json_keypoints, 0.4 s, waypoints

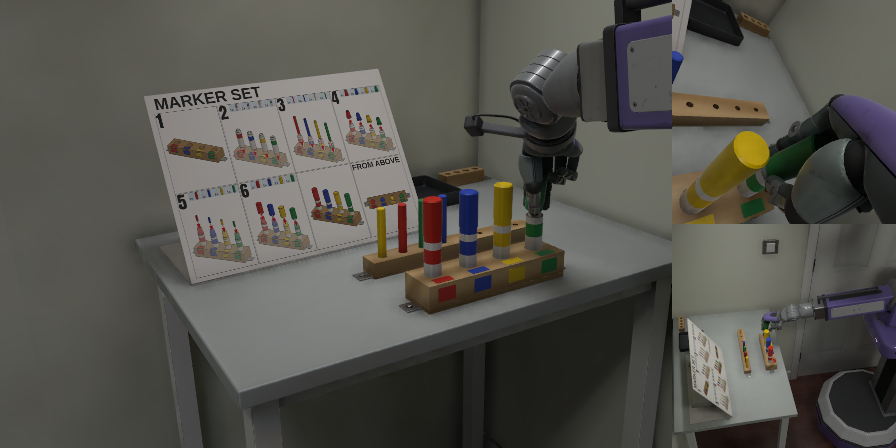R 659 -120 110, 9 -9 -99, 72 -68 12, 13, tips 16 39 119, 27 70 124, 4 64 123, -8 29 65, -17 31 57. Base. Camera -85 506 425, 87 -37 -33, -41 -91 -5
{"arm": {"points": [648.5, -110.2, 228.8, 647.3, -109.4, 107.7, 670.9, -131.6, 111.7], "thumb": [16.4, 39.4, 119.5], "index": [27.3, 70.1, 123.7], "middle": [3.8, 64.1, 122.9], "ring": [-7.6, 28.7, 64.6], "little": [-16.9, 30.9, 56.7]}, "base": [0.0, 0.0, 0.000]}

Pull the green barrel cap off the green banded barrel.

{"arm": {"points": [665.5, -124.7, 222.2, 656.3, -116.2, 101.7, 679.9, -138.5, 102.7], "thumb": [16.4, 39.1, 120.0], "index": [27.7, 68.8, 123.7], "middle": [3.5, 63.9, 122.1], "ring": [-7.9, 28.3, 63.9], "little": [-16.5, 31.0, 57.4]}, "base": [0.2, 0.1, 0.000]}
